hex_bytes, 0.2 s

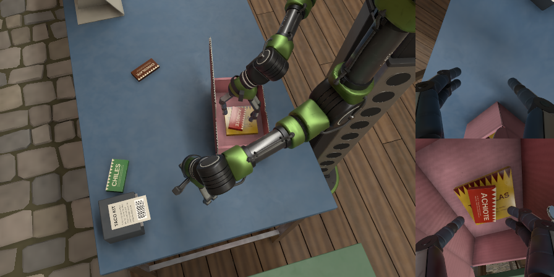R 105 1042 585, -5 97 -24, 98 0 -19, 74, tips 0 -45 146, 12 47 146, -12 44 147. L -30 1002 316, -2 100 -4, -67 2 74, 83, tips 0 51 146, 12 -49 147, -12 -50 147. Base. Camera 1105, 0 90 43, 100 0 0

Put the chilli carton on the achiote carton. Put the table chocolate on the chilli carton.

7C583D6828008008006918008008008007F17FE80080080083E89181F8078137746BE8007D580280083280180082D800800800800
